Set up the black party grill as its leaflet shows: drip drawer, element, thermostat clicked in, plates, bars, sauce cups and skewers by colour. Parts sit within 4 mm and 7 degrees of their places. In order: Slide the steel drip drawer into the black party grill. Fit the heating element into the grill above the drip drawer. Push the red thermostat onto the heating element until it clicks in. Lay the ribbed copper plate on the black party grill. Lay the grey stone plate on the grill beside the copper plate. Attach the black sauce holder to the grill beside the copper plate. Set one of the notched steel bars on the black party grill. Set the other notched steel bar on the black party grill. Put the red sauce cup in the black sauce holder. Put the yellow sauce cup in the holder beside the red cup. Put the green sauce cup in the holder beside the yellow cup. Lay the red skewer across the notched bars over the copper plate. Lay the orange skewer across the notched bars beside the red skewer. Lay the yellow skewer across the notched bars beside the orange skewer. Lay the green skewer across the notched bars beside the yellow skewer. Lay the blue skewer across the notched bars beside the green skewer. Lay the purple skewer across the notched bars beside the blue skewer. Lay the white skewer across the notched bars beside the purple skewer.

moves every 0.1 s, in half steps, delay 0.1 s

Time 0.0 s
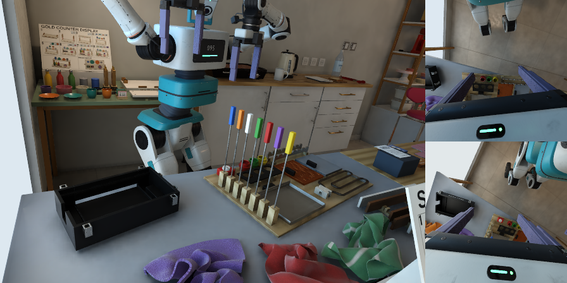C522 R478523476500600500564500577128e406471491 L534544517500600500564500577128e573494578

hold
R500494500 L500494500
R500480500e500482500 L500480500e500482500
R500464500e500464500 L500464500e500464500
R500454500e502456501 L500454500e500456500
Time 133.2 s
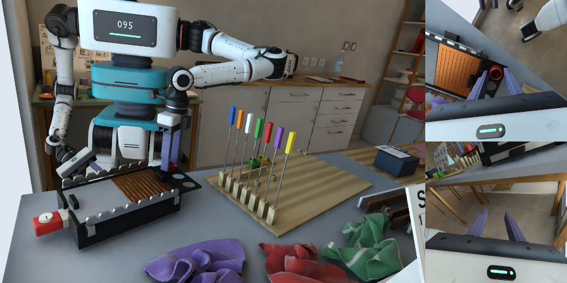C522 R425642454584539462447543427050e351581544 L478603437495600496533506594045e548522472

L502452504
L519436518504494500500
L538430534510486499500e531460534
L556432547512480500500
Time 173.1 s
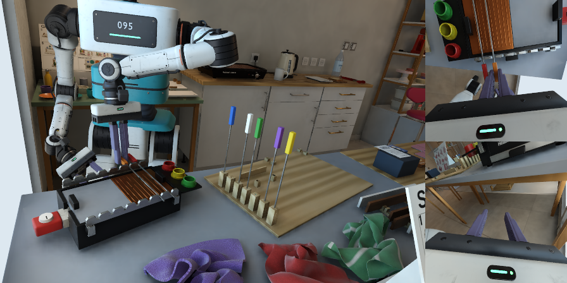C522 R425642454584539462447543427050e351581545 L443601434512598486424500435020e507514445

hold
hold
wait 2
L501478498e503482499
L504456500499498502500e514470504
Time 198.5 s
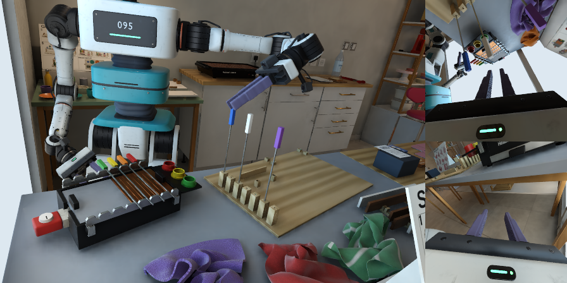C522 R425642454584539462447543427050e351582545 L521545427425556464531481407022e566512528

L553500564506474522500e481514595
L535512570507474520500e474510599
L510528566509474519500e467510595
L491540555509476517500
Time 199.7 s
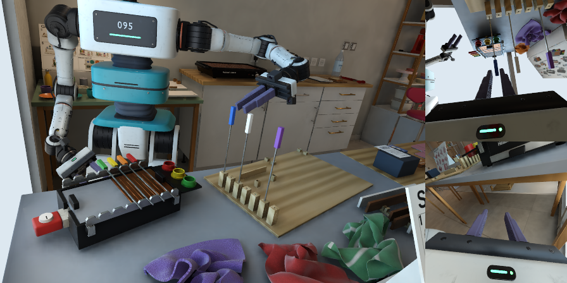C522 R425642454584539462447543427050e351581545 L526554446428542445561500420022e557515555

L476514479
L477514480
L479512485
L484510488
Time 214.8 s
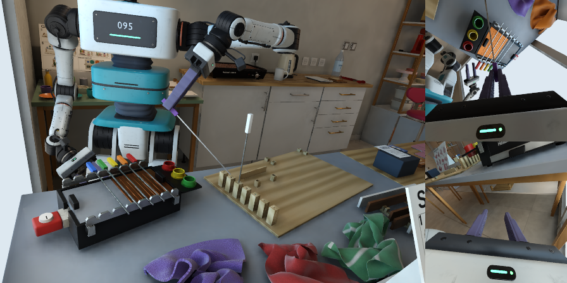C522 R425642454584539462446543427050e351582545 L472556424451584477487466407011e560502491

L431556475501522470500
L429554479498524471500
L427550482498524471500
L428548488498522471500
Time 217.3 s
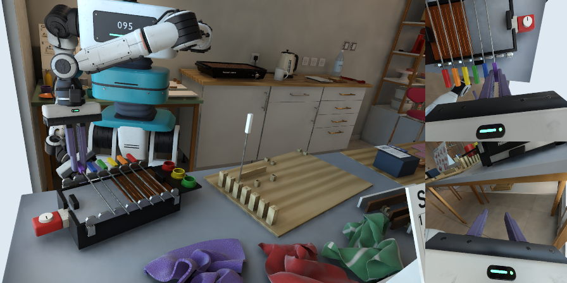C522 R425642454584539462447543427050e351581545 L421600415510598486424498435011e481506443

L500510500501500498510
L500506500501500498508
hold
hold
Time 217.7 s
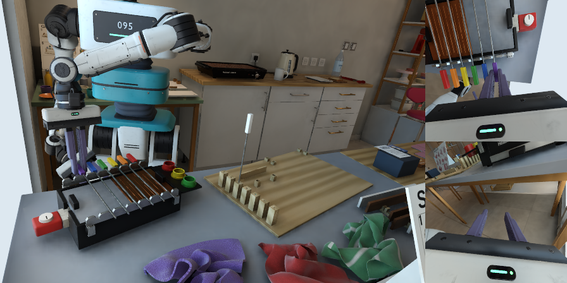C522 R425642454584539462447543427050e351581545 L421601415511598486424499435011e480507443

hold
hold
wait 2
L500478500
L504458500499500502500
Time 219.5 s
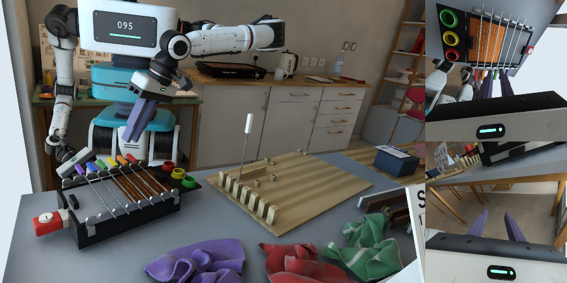C522 R425642454584539462447543427050e351581545 L457573417457590490459471414019e548504471

L572468512508482530500
L572468512508482530500
L572468515506482529500
L573468518506480529500
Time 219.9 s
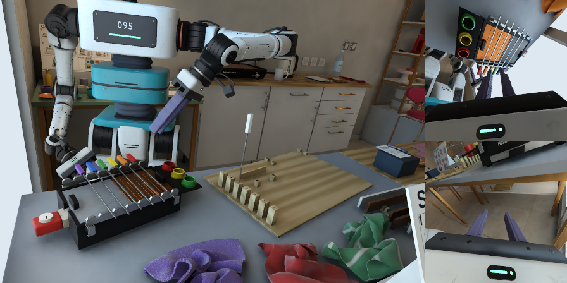C522 R425642454584539462447543427050e351581545 L473566420439578487479468408022e561509492

L573468522508480530500
L575468526508482530500
L575470530506482529500
L576470536506480529500
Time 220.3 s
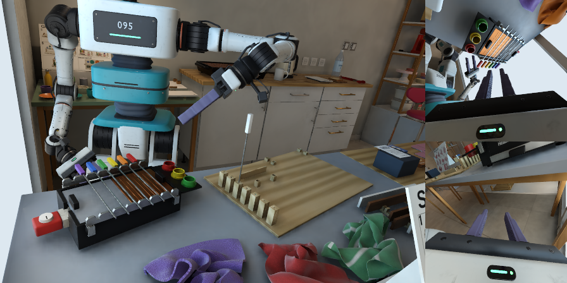C522 R425642454584539462447543427050e351581545 L490558426425563480501470405022e566512513

L578470541506480529500
L578472544504480528500
Re499500502 L579476547504478528500e490508587
L581480548504478528500e484512581
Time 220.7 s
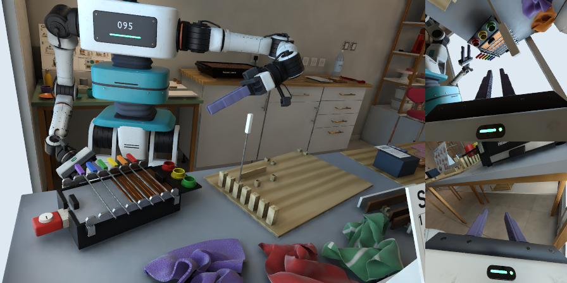C522 R425642454584539462447543427050e351581545 L505553434418548470520475405022e566512529

L581484543504478528500
L584494535504478528500
L583504517505476526500
L579512496506476525500
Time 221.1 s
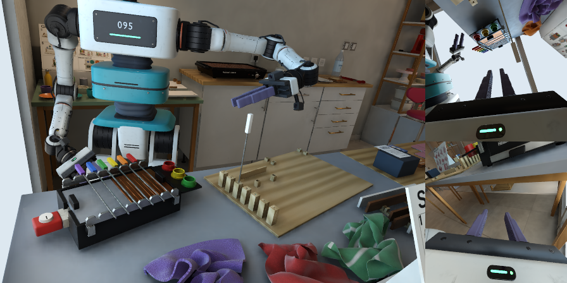C522 R425642454584539462447543427050e351581545 L526549444416529454544486411022e562514545

L564522470507476523500e505508484
L546530453508478518500e508508470
L519524453505486512500e510506464
L494516464501494505500
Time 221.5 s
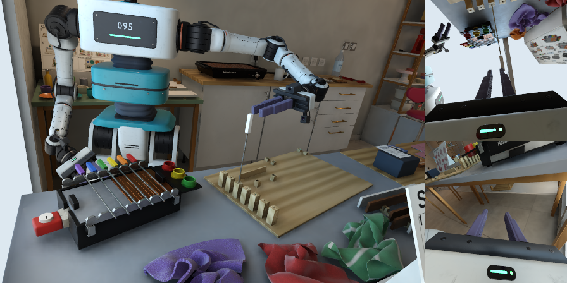C522 R425642454584539462446543427050e351581545 L539554437421518441559498420022e563515540

L489510479502496501500
hold
hold
L491502492
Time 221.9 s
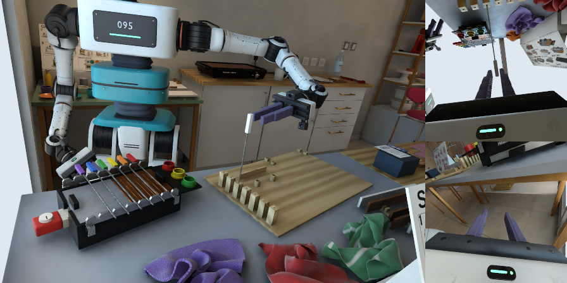C522 R425642454584539462447543427050e351581544 L537556433422517440561500421022e564515538

L478504482500502500500
L473504479
L476504481
L480504483
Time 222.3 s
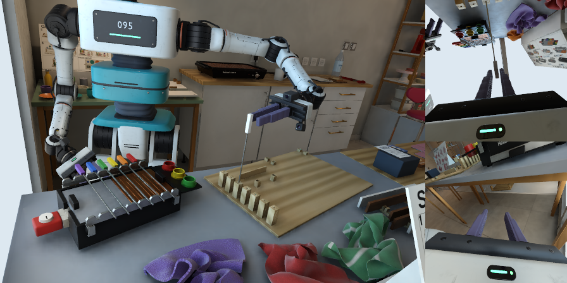C522 R425642454584539462446543427050e351581544 L534556430422517440561500420022e564515536

L480504486
hold
L497502498
hold
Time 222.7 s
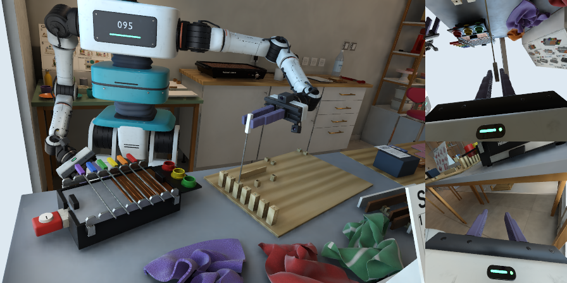C522 R425642454584539462447543427050e351581544 L530557427422517440561500420022e565515534

L500500500502500501478
hold
hold
hold
hold
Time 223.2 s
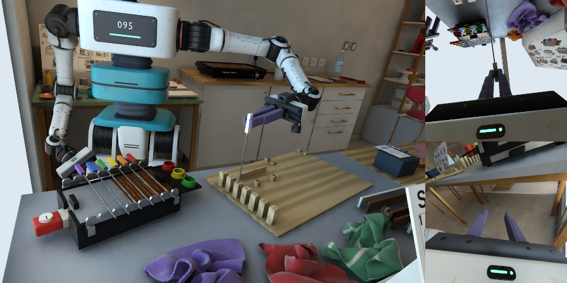C522 R425642454584539462447543427050e351581544 L530557427422517440561501421011e565515534

hold
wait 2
L500478500
L500454500
L500442500
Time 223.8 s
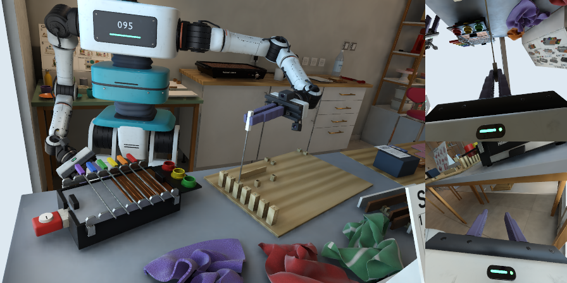C522 R425642454584539462447543427050e351581544 L530552427422518440561501420011e564514535

L500440500
L493440500499502497500e496506514
L482446503499504495500
L459460506496508486500
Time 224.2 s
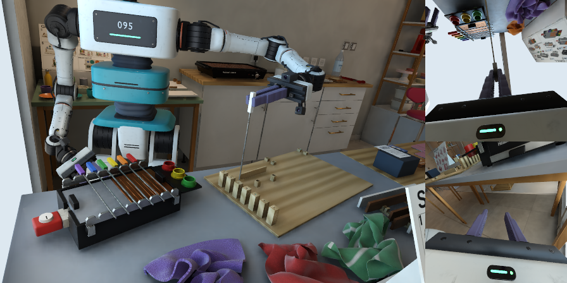C522 R425642454584539462447543427050e351581545 L528540427421520442559499420011e564515539

L435476508497514477500
L418488509498518471500
L413496509498518468500
L413502509498518468500
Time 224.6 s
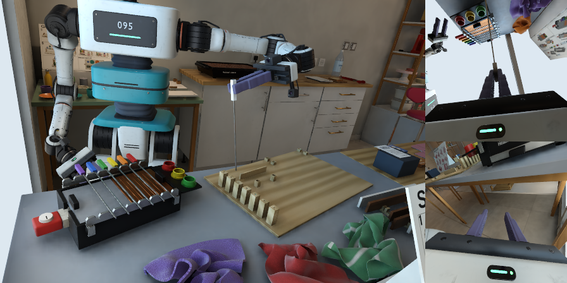C522 R425642454584539462447543427050e351581545 L511536429421536450548486413011e564513538

L413506509498520468500
L415508510498520468500
L416512508498518468500
L417514507498518468500
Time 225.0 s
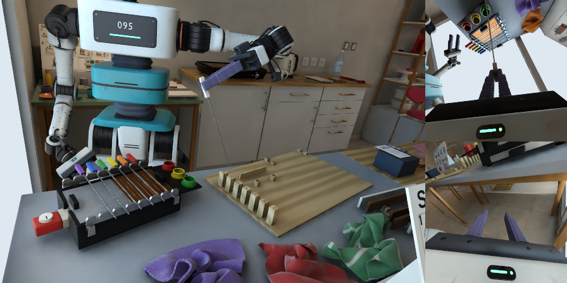C522 R425642454584539462446543427050e351581545 L492538431426554461530475408011e566511528

L418518505498520468500
L422528498498520468500
L424536490498520468500e489490393
L430548484497522470500e479488390
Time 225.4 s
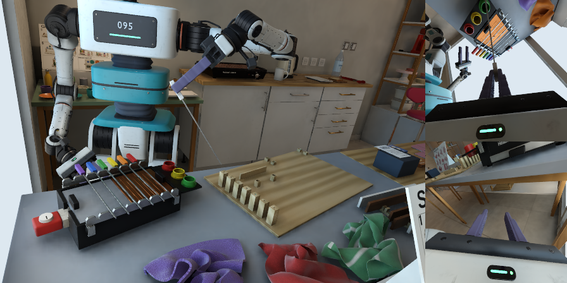C522 R425642454584539462446543427050e351581545 L477543431434569470511469406011e566511514

L434556477497522470500e469486387
L438558475497522470500e457492384
L438556475497522470500e446492387
L437556477498522471500e438488393
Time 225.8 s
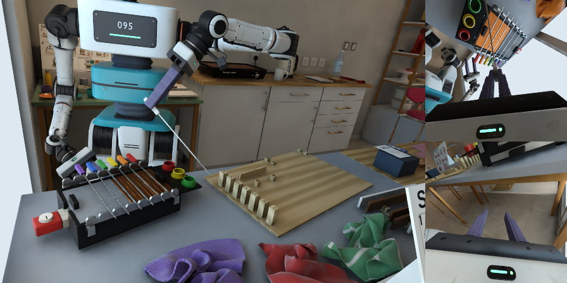C522 R425642454584539462446543427050e351581545 L460557426450584480484468407011e556508482

L437552477497522470500e427486399
L437550477497522470500
L436548478497522470500
L436548478497522470500
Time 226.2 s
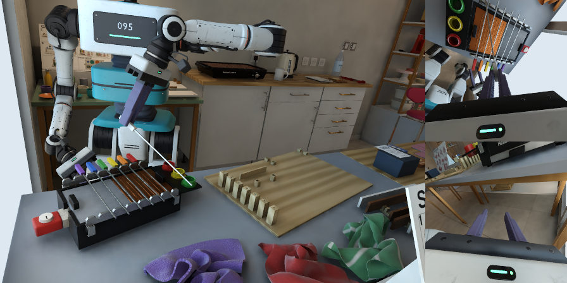C522 R425642454584539462446543427050e350582545 L448567421465593485464472411011e543506465

L436548478496522472500
L435548480497522473500
L433548479497524470500
L434548477497524470500
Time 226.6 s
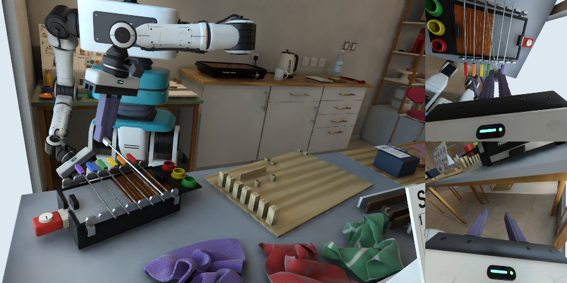C522 R425642454584539462446543427050e351582545 L432579415487599488441483421011e511505446

L436550478496522472500
L438554479496522472500
L443556483496520475500
L459550487497514482500
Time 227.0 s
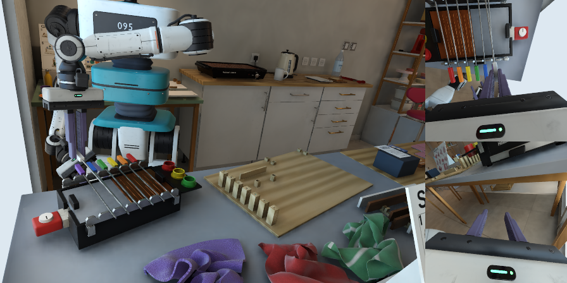C522 R425642454584539462446543427050e350582545 L420590411505599488428495431011e490508442

L476538490496508491500
L489520496
L497506501500502500500
hold
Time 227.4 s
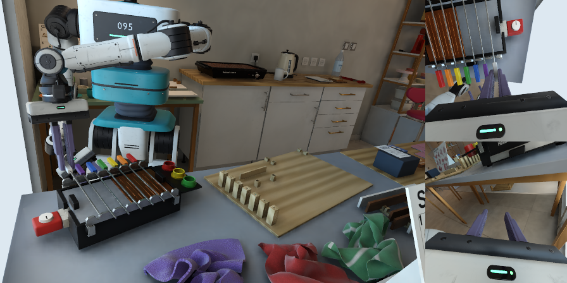C522 R425642454584539462446543427050e350582545 L415597410511598486424499435011e476512443

L500500500
hold
hold
L500504500
L500510500
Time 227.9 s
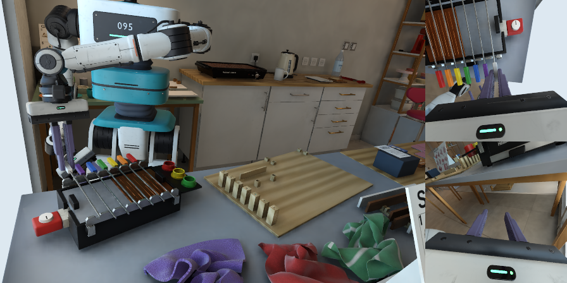C522 R425642454584539462447543427050e350582545 L415597410511598486424499436011e476513443

L500512500
L500510500
L500510500
L500512500
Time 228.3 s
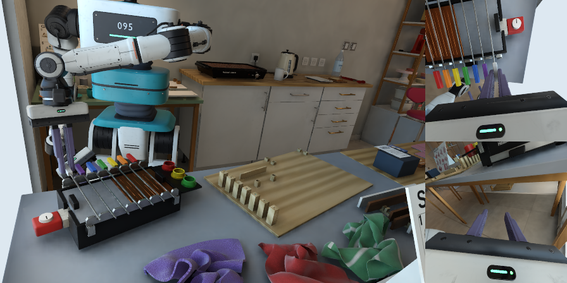C522 R425642454584539462447543427050e350582545 L415599410511598486424499436011e476514443

L500512500
L500510500500498500510
L500506500500498500508
hold
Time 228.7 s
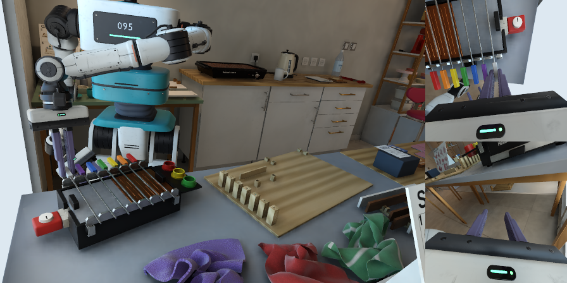C522 R425642454584539462447543427050e350582545 L415601410511598486424499435011e475515443

hold
hold
hold
hold
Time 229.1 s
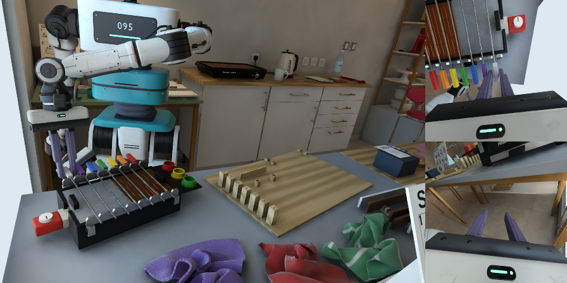C522 R425642454584539462447543427050e350582545 L415602410511598486424499435019e475515443

hold
L500480500
L502460501500502500540
L507444500500500500540
L512434500500500500540
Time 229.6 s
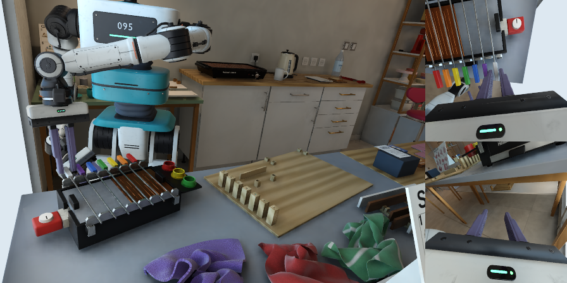C522 R425642454584539462447543427050e350582545 L415597410511598486424499435019e476513443

L518428501500500500540
L525428501500500500540
L530430501501500498525
L530430501
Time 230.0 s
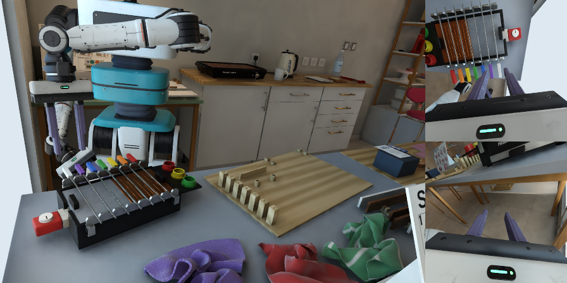C522 R425642454584539462447543427050e350582545 L420580410511598486424499435059e484502443

L528430503
L528434503
L522448502
L516464500
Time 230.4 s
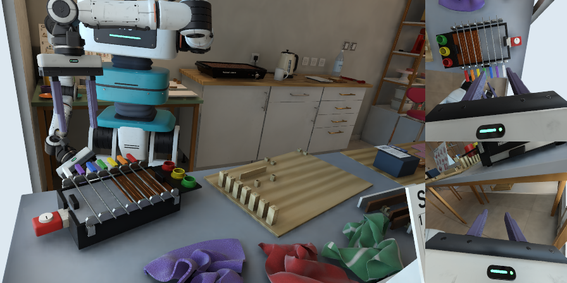C522 R425642454584539462447543427050e351582545 L426565410511598486424499435060e490495444

L507482500500500500500
hold
hold
hold
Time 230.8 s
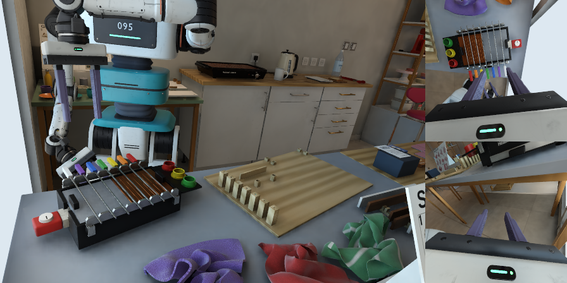C522 R425642454584539462447543427050e350582545 L427561411511598486424499435060e491493445

hold
hold
hold
hold
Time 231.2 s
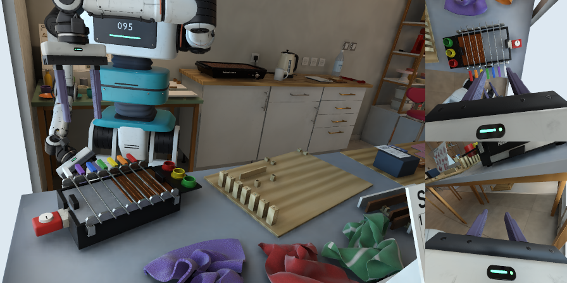C522 R425642454584539462447543427050e350582545 L427562411511598486424499435060e491493444

hold
hold
hold
hold
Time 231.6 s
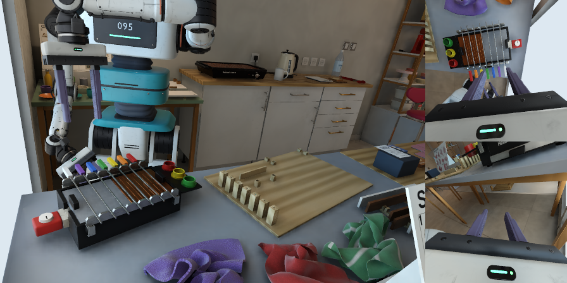C522 R425642454584539462447543427050e350582545 L427562411511598486424499435060e491493444

done
